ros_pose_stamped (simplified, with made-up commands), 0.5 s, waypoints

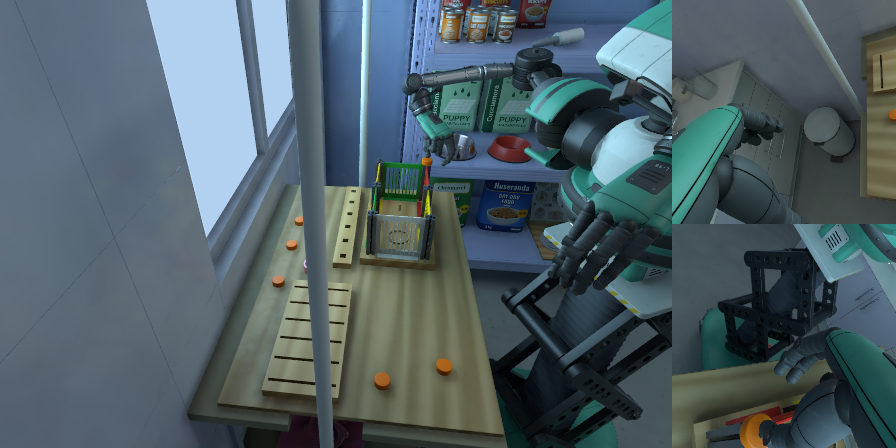R 177 -493 200, 0 1 -100, -44 90 1, 46, tips 15 16 124, 24 77 125, 6 77 126, -10 40 66, -21 39 59. L 349 199 418, 0 0 -100, -98 -18 0, 96, tips 15 12 123, 21 -106 124, 4 -106 125, -13 -107 122, -28 -104 102. Base. Camera 757 485 754, -21 -78 -59, -96 27 -1
right_pose: {position: {x: 0.1774, y: -0.4933, z: 0.1997}, orientation: {x: 0.223, y: -0.975, z: -0.004, w: 0.001}}
right_gripper: {position: 0.0458}
right_thumb: {thumb_x: 0.0150, thumb_y: 0.0161, thumb_z: 0.1244}
right_index: {index_x: 0.0239, index_y: 0.0768, index_z: 0.1253}
right_middle: {middle_x: 0.0063, middle_y: 0.0772, middle_z: 0.1256}
right_ring: {ring_x: -0.0097, ring_y: 0.0402, ring_z: 0.0661}
right_little: {little_x: -0.0213, little_y: 0.0391, little_z: 0.0591}
left_pose: {position: {x: 0.3488, y: 0.1992, z: 0.4179}, orientation: {x: -0.770, y: 0.639, z: -0.001, w: 0.001}}
left_gripper: {position: 0.0960}
left_thumb: {thumb_x: 0.0151, thumb_y: 0.0120, thumb_z: 0.1231}
left_index: {index_x: 0.0211, index_y: -0.1057, index_z: 0.1242}
left_middle: {middle_x: 0.0040, middle_y: -0.1062, middle_z: 0.1253}
left_ring: {ring_x: -0.0125, ring_y: -0.1069, ring_z: 0.1215}
left_little: {little_x: -0.0281, little_y: -0.1044, little_z: 0.1022}
base: {forward: 0.0000, left: 0.0000, turn_left: 0.000}

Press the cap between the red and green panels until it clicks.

right_pose: {position: {x: 0.1770, y: -0.4936, z: 0.1875}, orientation: {x: 0.223, y: -0.975, z: -0.004, w: 0.001}}
right_gripper: {position: 0.0454}
right_thumb: {thumb_x: 0.0152, thumb_y: 0.0160, thumb_z: 0.1243}
right_index: {index_x: 0.0239, index_y: 0.0765, index_z: 0.1253}
right_middle: {middle_x: 0.0063, middle_y: 0.0768, middle_z: 0.1255}
right_ring: {ring_x: -0.0096, ring_y: 0.0405, ring_z: 0.0655}
right_little: {little_x: -0.0212, little_y: 0.0389, little_z: 0.0598}
left_pose: {position: {x: 0.3481, y: 0.1994, z: 0.4181}, orientation: {x: -0.770, y: 0.639, z: -0.001, w: 0.001}}
base: {forward: 0.0001, left: 0.0002, turn_left: 0.000}
